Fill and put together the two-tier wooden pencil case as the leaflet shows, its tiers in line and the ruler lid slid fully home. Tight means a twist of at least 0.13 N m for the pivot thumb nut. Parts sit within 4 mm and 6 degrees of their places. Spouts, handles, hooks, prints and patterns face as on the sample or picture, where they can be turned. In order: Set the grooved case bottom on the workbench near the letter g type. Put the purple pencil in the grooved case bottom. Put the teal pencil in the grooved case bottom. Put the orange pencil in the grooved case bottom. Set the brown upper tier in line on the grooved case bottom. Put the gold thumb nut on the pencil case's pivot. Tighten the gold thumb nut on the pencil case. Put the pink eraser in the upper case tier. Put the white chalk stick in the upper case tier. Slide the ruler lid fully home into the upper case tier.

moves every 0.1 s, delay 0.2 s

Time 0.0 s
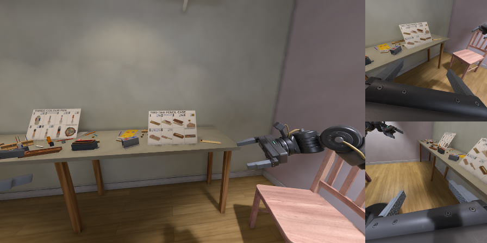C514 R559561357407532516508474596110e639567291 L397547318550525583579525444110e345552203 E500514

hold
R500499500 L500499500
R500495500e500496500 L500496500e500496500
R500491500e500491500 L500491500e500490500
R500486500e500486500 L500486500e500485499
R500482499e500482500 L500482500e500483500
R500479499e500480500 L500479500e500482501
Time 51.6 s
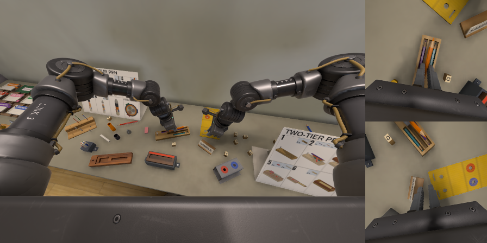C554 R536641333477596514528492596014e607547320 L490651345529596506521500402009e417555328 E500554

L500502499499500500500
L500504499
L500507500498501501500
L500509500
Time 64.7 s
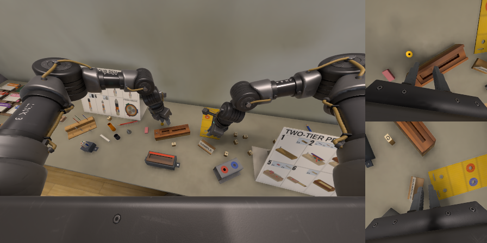C554 R536641333477596514528492596014e607547321 L476644353517598504587487452036e412553327 E500554

L493500507497480504500
L493501507497480504500
L492500507497480504500
L492500507497480505500
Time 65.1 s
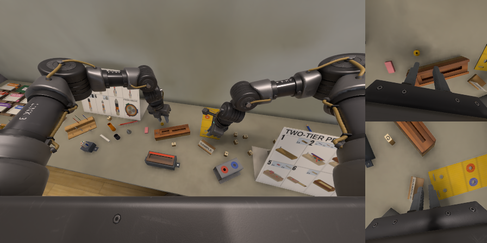C554 R536641333477596514528492596014e607547321 L473645356511599503597490479036e415554327 E500554

L493500507498481505500
L493502507499481504500e509496502
L493504507499482504500e511493502
L494509505499486503500
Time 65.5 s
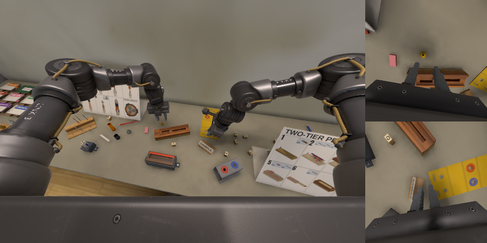C554 R536641333477596514528492596014e607547320 L469645359504600501600496507036e418554328 E500554

L496516504499490502500
L498519502500495502500
L500516501
L500509499500500500500
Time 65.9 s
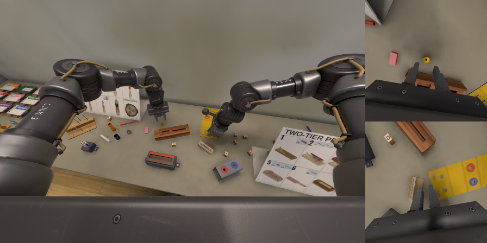C554 R536641333477596514528492596014e607548321 L467651361500600500597500526036e423556329 E500554

hold
L499500500
hold
hold
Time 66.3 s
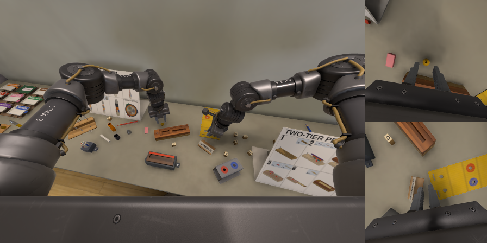C554 R536641333477596514528492596014e607548321 L467653361500600500596500526036e423558329 E500554

L500506500500501500500
L500512500500503500500
L500516500500504500500
L500517501500503500500
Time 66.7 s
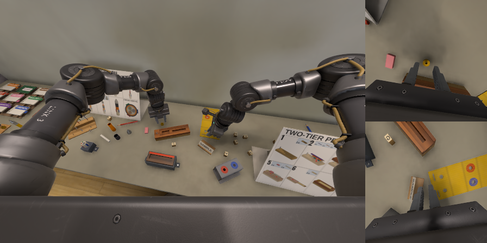C554 R536641333477596514528492596014e607548321 L467656361500600500597500525036e424560328 E500554

L500514501
L501510500500501500464
L500505500
L500502499
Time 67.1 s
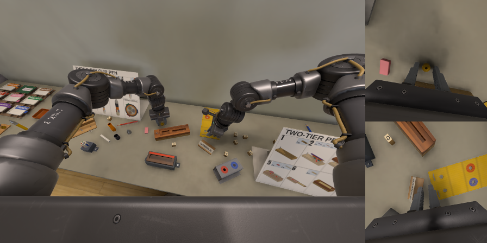C554 R536641333477596514528492596014e607548320 L467662362500600500598500522036e426563328 E500554

hold
L500500500
hold
hold
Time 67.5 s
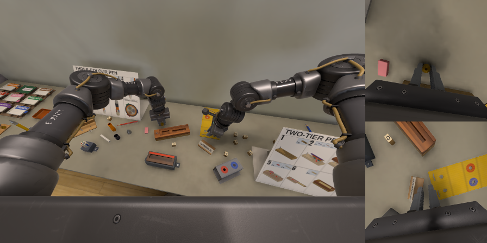C554 R536641333477596514528492596014e607548321 L467662361500600500598500521019e426564328 E500554

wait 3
L500489500
L500477500
L500467499500498500500
L500463496500496500500
L499468492500492500500e491475502
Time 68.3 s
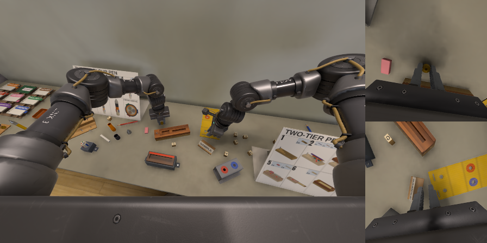C554 R536641333477596514528492596014e607548320 L467656361500600500598500522019e424559328 E500554

L498479488500488500500e491478501
L498489484500484500500e490490500
L498494482500481500500e489497499
L498497481500479500500e491495499
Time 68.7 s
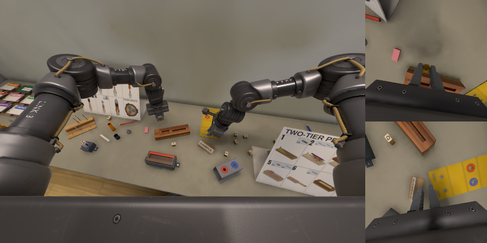C554 R536641333477596514528492596014e607547321 L467644358500600501594500535019e419550328 E500554

L498498480499479500500
L498497480499479500500
Re500500501 L498497480500479500500e490499498
Re500500501 L498497481500479500500e492495498
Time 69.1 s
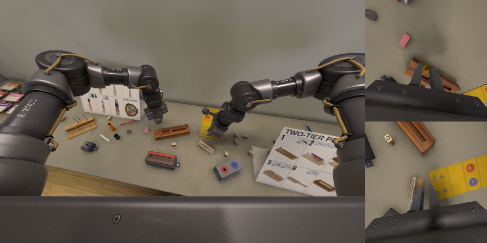C554 R536641333477596514528492596014e607547321 L466643350500600500580500560019e415550328 E500554

L498497482500480499500
L498499482500482500500e495495498
L499503484500484500500e498496500
L499507489500488500500e499503501
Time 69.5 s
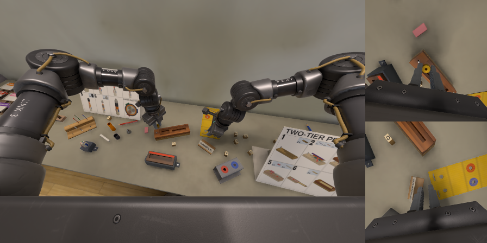C554 R536640333477596514528492596014e607547321 L465641343500600501562500579019e412548327 E500554

L500510494499493500500
L499508497499497500500
hold
hold
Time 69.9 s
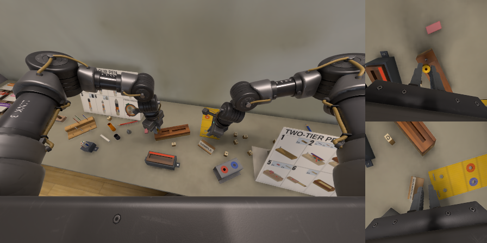C554 R536641333477596514528492596014e606547321 L465645338500600500547500588019e412549327 E500554

hold
L499502501
L497504502
L495507503
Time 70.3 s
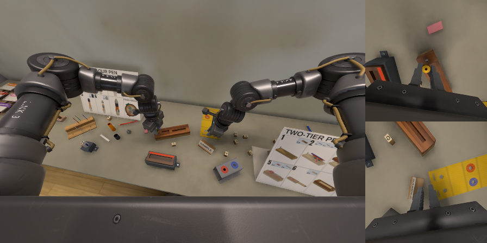C554 R536641333477596514528492596014e607547321 L465645338500600500546500589019e412550327 E500554

L495508503
L497507501
L499506500
L500505500
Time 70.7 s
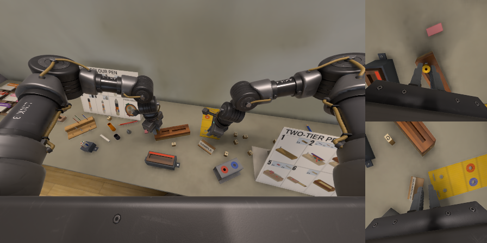C554 R536641333477596514528492596014e607547320 L463648339500600500546500589019e411552326 E500554

L501505500
L501504500
L500503500500503500500
L500503500500521500500
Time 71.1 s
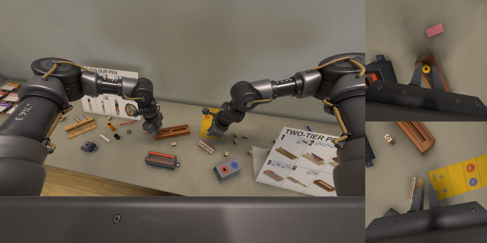C554 R536641333477596514528492596014e607547321 L463650339500600500546500589019e411554326 E500554

L500503500500542500500
L500504500500553500500e506490502
L500504500500556500500
L500504500500556500500
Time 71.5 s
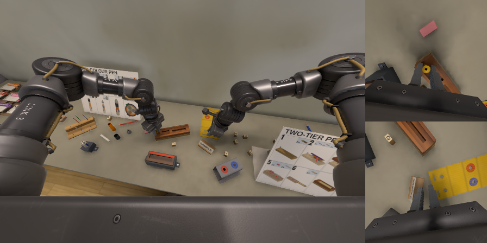C554 R536641333477596514528492596014e607547321 L463651340500600500569500572019e411553327 E500554

L500504500500556500500
L500504500500555500500
L500504500500556500500e506490502
L500504500500555500500e508489501
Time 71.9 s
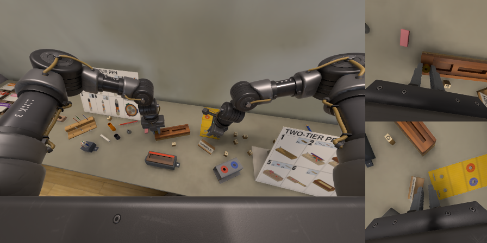C554 R536641333477596514528492596014e607547321 L463651340500600500600500502019e413548328 E500554

L500504500500556500500e504495501
L500504500500556500500e501503500
L501504500500556500500e501501501
L501504500500556500500e500505500
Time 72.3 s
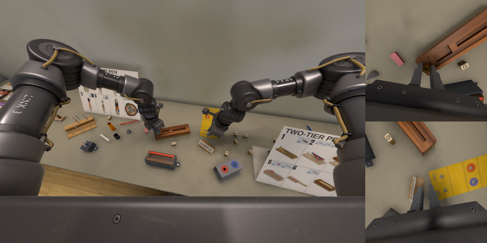C554 R536641333477596514528492596014e606547321 L463651339500600500565500424019e415544328 E500554

L501504500500556500500
L501504500500556500500e499504500
L501504500500556500500e500504500
L501503500500556500500e504498501
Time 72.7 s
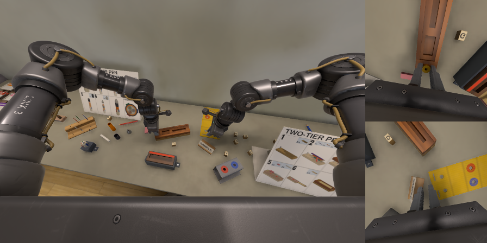C554 R536640333477596514528492596014e607546321 L463650340500600501493500400019e416543328 E500554

L500502500500555500500
L500501500500555500500
L500501499500552500500
L500500499500534500500
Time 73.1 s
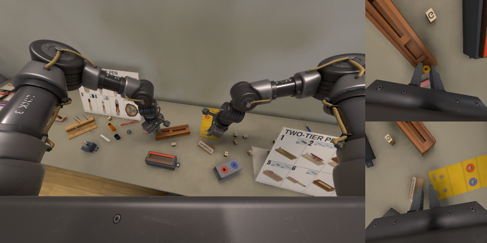C554 R536642333477596514528492596014e607548321 L463652340500600500425500434019e417543328 E500554

L500500499500514500500
hold
hold
L500500500500500500510
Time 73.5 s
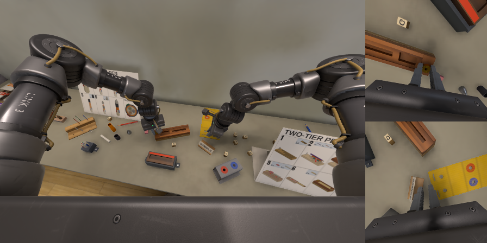C554 R536642333477596514528492596014e607548320 L463652339500600500405500469019e418541328 E500554

L500500500500500500508
hold
hold
L500500500500496500500
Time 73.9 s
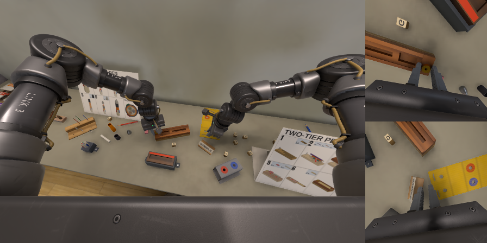C554 R536642333477596514528492596014e607548321 L463652339500600500405500469027e418541328 E500554

L500500500500477500500
L500500500500456500500
L500500500500445500500
L500500500500443500500
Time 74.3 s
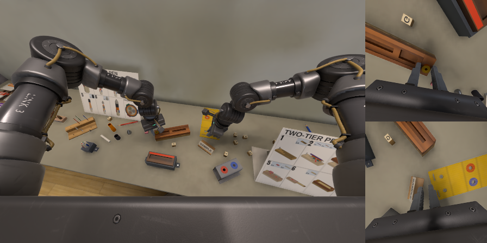C554 R536642333477596514528492596014e606548321 L463652339500600500413500450027e418542328 E500554

L500500500500442500500
L500500500500442500500
L500500500500442500500e495510499
L500500500500443500500
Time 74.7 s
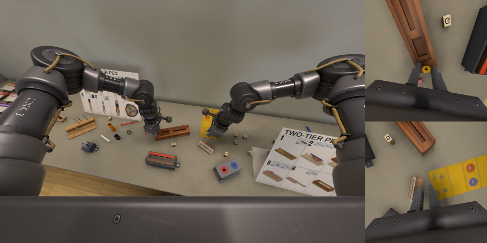C554 R536642333477596514528492596014e607548321 L463652339500600500477500403027e415547327 E500554

L500500500500443500500
L500500499500442500500
L500500499500442500500e497509499
L500500500500442500500
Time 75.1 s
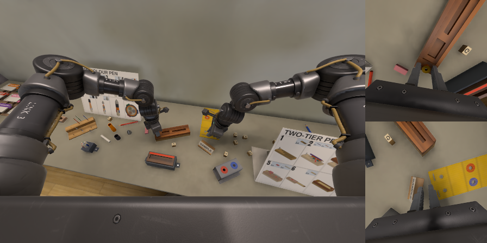C554 R536642333477596514528492596014e607548321 L463652339500600500555500417027e412552327 E500554

L500500500500442500500
L500500500500442500500
L500500500500442500500
L500500500500443500500e500499500
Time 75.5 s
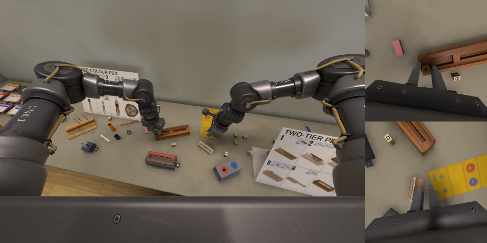C554 R536642333477596514528492596014e607548321 L463652339500600500600500495027e410557326 E500554

L500499500500443500500
L500499499500442500500e500501500
L500500499500443500500e502497501
L499500500500443500500
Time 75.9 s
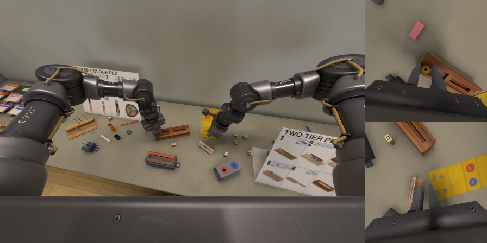C554 R536642333477596514528492596014e606548321 L463652339500600500572500570027e409558326 E500554

L500499500500442500500e500500500
L500500500500442500500e503499501
L500500500500443500500
L500500500500443500500e498502499
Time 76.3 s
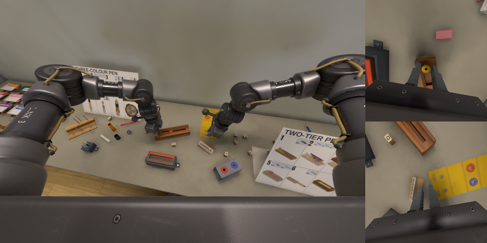C554 R536642333477596514528492596014e607548321 L463651339500600500508500600027e410557326 E500554

L500500499500442500500e502497501
L500500500500442500500
L500499500500442500500
L500499500500446499473e497509498
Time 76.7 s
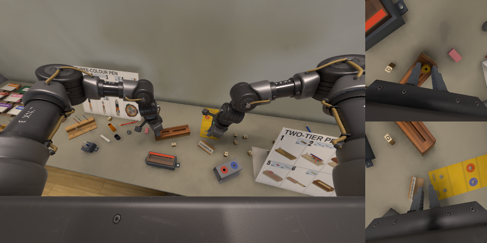C554 R536642333477596514528492596014e607548321 L463651339500600500426499567027e410557326 E500554

L500501500500465499500
L500502500500486500500
L500501500500497500500
L500501500500503500500
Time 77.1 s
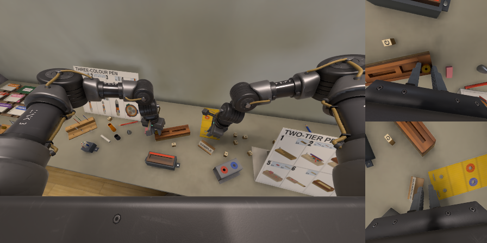C554 R536642333477596514528492596014e607548321 L463652339500600500402500521020e409560325 E500554

L500501500500523500500
L500502500500544500500e503491502
L500503500500555500500
L500504500500559501500
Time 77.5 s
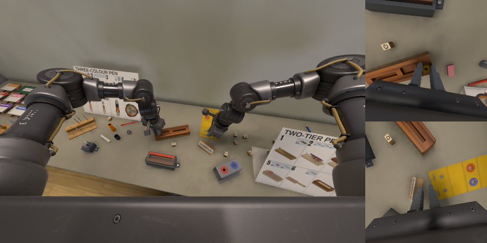C554 R536642333477596514528492596014e607548321 L463652339500600500408500540019e409560325 E500554

L500504500500559501500
L500504500500559500500e505492502
L500504500500558500500e505490502
L500504500500558500500e506489502
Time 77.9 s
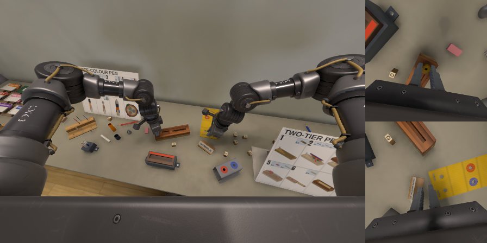C554 R536642333477596514528492596014e607548321 L463652340500600500476500597019e411555327 E500554

L500504500500559500500
L500504500500558500500
L500504500500559500500
L500504500500559500500e507491502
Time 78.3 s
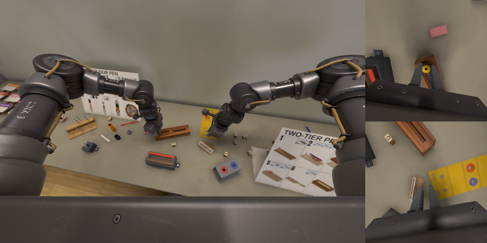C554 R536642333477596514528492596014e606548321 L463652340500600500554500584019e413550327 E500554

L500504500500558500500e508489502
L500504500500558500500e507491502
L500504500500559500500e503500500
L500504500500559500500
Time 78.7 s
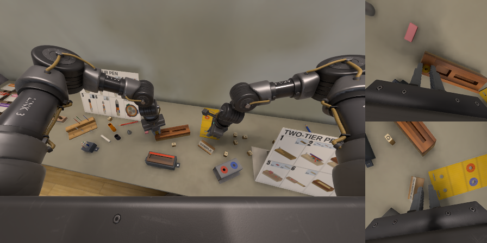C554 R536643333477596514528492596014e606549321 L463653339500600500599500517019e416546328 E500554

L500504500500558500500e500505500
L500504500500559500500e500502501
L500504500500559500500e500503500
L500504500500558500500e502504500
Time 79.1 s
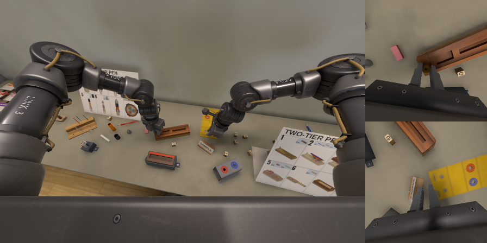C554 R536643333477596514528492596014e607549321 L463653339500600500580500439019e416546328 E500554

L500504500500558500500e501503500
L500504500500559500500e500504500
L500504500500559500500
L500504500500559500500e501504500
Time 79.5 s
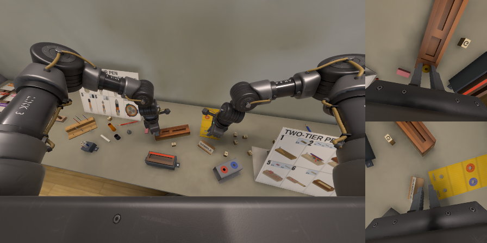C554 R536642333477596515528492596014e607548321 L463652339500600500520500402019e416545328 E500554

L500504500500559500500e500502500
L500503500500559500500e504496501
L500502500500559500500
L500501500500555500500
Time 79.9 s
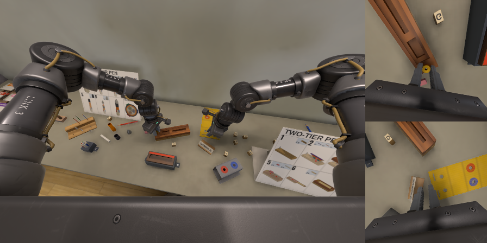C554 R536642333477596514528492596014e607548321 L463652340500600500434500425019e416544328 E500554

L500501500500535500500
L500501500500515500500
hold
hold
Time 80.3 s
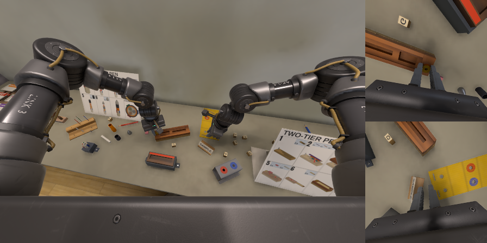C554 R536643333477596514528492596014e606549321 L463653339500600500406500467019e418543328 E500554

hold
L500501500500500500510
L500501500500500500508
hold
hold
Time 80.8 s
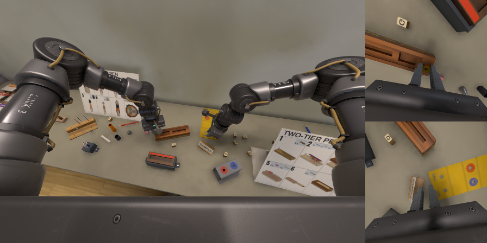C554 R536643333477596514528492596014e606549321 L463653339500600500405500469029e419543328 E500554

L500499499500487500500
L500499499500465500500
L500500500500449500500
L500500500500444500500
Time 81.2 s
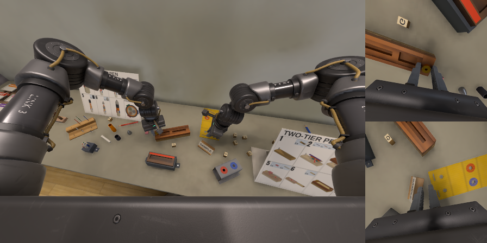C554 R536643333477596514528492596014e606549321 L463653339500600500407500463027e418543328 E500554

L500500500500442500500
L500500500500442500500
L500500500500442500500e495511499
L500500500500443500500
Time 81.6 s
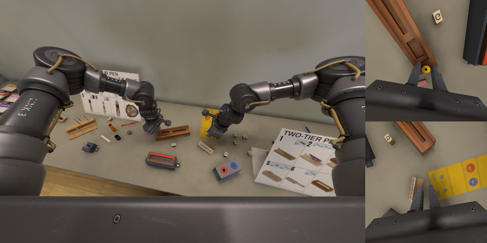C554 R536643333477596514528492596014e607549321 L463653339500600500468500405027e414549327 E500554

L500500500500442500500
L500500500500442500500
L500500500500442500500
L500500499500443500500e498508499
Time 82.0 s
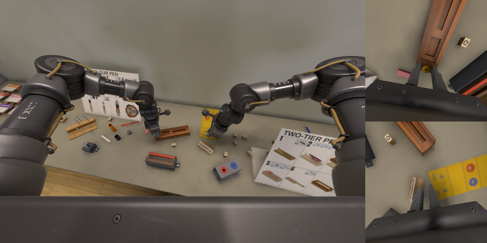C554 R536643333477596514528492596014e606549321 L463653339500600500539500408027e412553327 E500554

L500500500501442500500
L500500500500442500500
L500500499500443500500
L500500500500442500500e501503500
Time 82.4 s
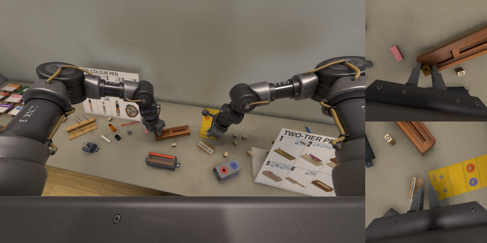C554 R536643333477596514528492596014e607549321 L463653339500600500594500466027e411557326 E500554

L500500500500442500500e502497501
L500499500500442500500
L500499499500442500500e500499500
L500500500500442500500
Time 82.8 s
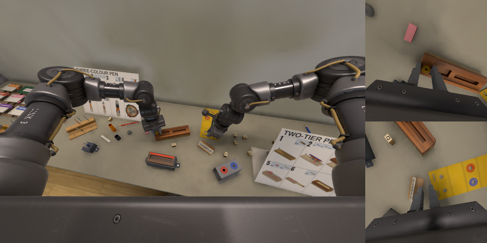C554 R536643333477596514528492596014e607549321 L463653339500600500589500545027e410559326 E500554

L500500501500442500500e501502500
L500501499500442500500e502498501
L500499500500443500500
L500499500500443500500e500500500
